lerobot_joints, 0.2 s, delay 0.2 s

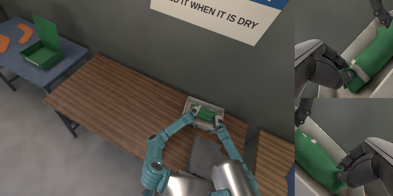R joints 55 14 -51 74 1 -47 48, 701 -79 69, 45 7 -89, 88 13 45, 2, tips 14 41 123, 21 56 126, 4 58 126. L joints 53 12 -42 70 13 -39 26, 706 75 65, 43 -13 -89, -85 26 -45, 1, tips 20 -43 122, 21 -61 126, 4 -57 125. Torso joints 289. Base. Camera -88 287 1166, 56 14 -81, 38 -92 10
{"right_j1.pos": 55.5, "right_j2.pos": 13.8, "right_j3.pos": -51.0, "right_j4.pos": 73.6, "right_j5.pos": 0.7, "right_j6.pos": -46.8, "right_j7.pos": 47.6, "right_grip.pos": 2, "right_thumb_x.pos": 13.7, "right_thumb_y.pos": 40.5, "right_thumb_z.pos": 123.3, "right_index_x.pos": 21.1, "right_index_y.pos": 56.2, "right_index_z.pos": 126.0, "right_middle_x.pos": 3.5, "right_middle_y.pos": 58.1, "right_middle_z.pos": 125.6, "left_j1.pos": 52.9, "left_j2.pos": 11.6, "left_j3.pos": -41.8, "left_j4.pos": 69.8, "left_j5.pos": 12.5, "left_j6.pos": -39.2, "left_j7.pos": 25.8, "left_grip.pos": 1, "left_thumb_x.pos": 20.3, "left_thumb_y.pos": -43.3, "left_thumb_z.pos": 122.2, "left_index_x.pos": 21.1, "left_index_y.pos": -61.2, "left_index_z.pos": 126.2, "left_middle_x.pos": 4.0, "left_middle_y.pos": -57.3, "left_middle_z.pos": 124.5, "t1.pos": 288.6, "forward.pos": 0.0, "left.pos": 0.0, "turn_left.pos": 0.0}

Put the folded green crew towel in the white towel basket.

{"right_j1.pos": 56.1, "right_j2.pos": 13.6, "right_j3.pos": -51.6, "right_j4.pos": 72.9, "right_j5.pos": 5.6, "right_j6.pos": -49.7, "right_j7.pos": 45.2, "right_grip.pos": 0, "right_thumb_x.pos": 19.9, "right_thumb_y.pos": 75.8, "right_thumb_z.pos": 103.8, "right_index_x.pos": 19.1, "right_index_y.pos": 29.3, "right_index_z.pos": 112.1, "right_middle_x.pos": 4.9, "right_middle_y.pos": 43.7, "right_middle_z.pos": 118.3, "left_j1.pos": 53.9, "left_j2.pos": 11.6, "left_j3.pos": -42.8, "left_j4.pos": 69.7, "left_j5.pos": 15.6, "left_j6.pos": -43.9, "left_j7.pos": 24.5, "left_grip.pos": 1, "left_thumb_x.pos": 20.7, "left_thumb_y.pos": -73.9, "left_thumb_z.pos": 104.1, "left_index_x.pos": 19.4, "left_index_y.pos": -32.8, "left_index_z.pos": 112.6, "left_middle_x.pos": 4.5, "left_middle_y.pos": -46.6, "left_middle_z.pos": 118.7, "t1.pos": 287.8, "forward.pos": -0.2, "left.pos": 0.0, "turn_left.pos": 0.0}
